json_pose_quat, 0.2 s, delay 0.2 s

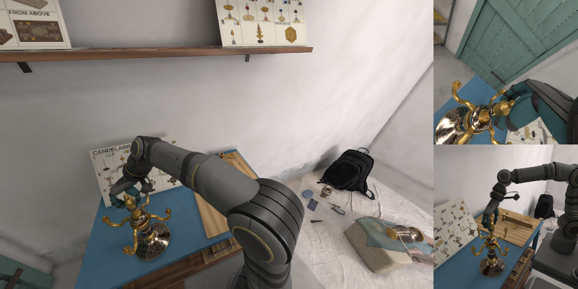R 365 291 287, 0 -2 -100, 15 99 -2, 30, tips 13 18 105, 20 60 105, 5 60 105. Base. Camera 21 128 706, 76 -29 -59, -36 -93 0
{"arm": {"position": [0.365, 0.291, 0.287], "rotation": [0.001, -0.076, -0.997, 0.012], "gripper": 0.030, "thumb": [0.013, 0.018, 0.105], "index": [0.020, 0.060, 0.105], "middle": [0.005, 0.060, 0.105]}, "base": [0.000, 0.000, 0.000]}

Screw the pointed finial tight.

{"arm": {"position": [0.365, 0.292, 0.288], "rotation": [0.001, 0.382, -0.924, 0.000], "middle": [0.005, 0.059, 0.105]}}
